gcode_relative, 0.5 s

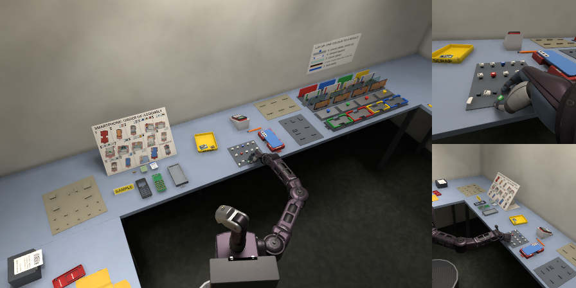R 693 -152 841, 9 62 -78, 99 -13 1, 12, tips 13 22 105, 12 58 106, 5 36 62, -8 34 56, -18 32 49. Base. Camera -558 129 2276, 70 -4 -72, -5 -100 1

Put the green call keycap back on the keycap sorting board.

G91 G1 X1.0 Y2.6 Z3.1 A-15.7 B0.7 C-1.0 S12.3
